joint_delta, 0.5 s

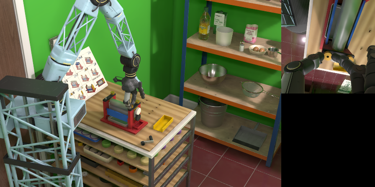R joints 48 26 13 133 -15 22 -15, 429 -276 188, 0 0 -100, 99 -14 0, 18, tips 0 -22 175, 30 107 171, 0 19 178, -30 102 173. Torso joints 685. Base. Camera -1330 -820 1347, 83 23 -51, 27 -96 0

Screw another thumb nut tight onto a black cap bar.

R349494328499698495969485t500510496i500498501m500484494r500496502
